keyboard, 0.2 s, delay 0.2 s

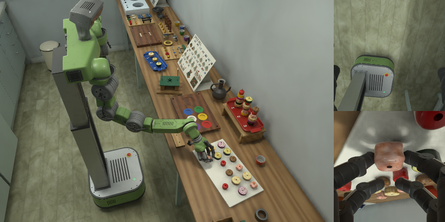R 252 1236 837, 51 82 -27, 47 -1 88, 29, tips 18 -22 146, 18 23 147, -18 15 144, -18 -15 144. L -563 1133 1896, 0 100 0, 93 0 37, 126, tips 18 74 147, 18 -74 147, -18 -74 147, -18 74 147. Base. Camera 2141, 0 71 70, 100 0 0

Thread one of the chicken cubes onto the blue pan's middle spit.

R> a16 r34 w43 q4 x15
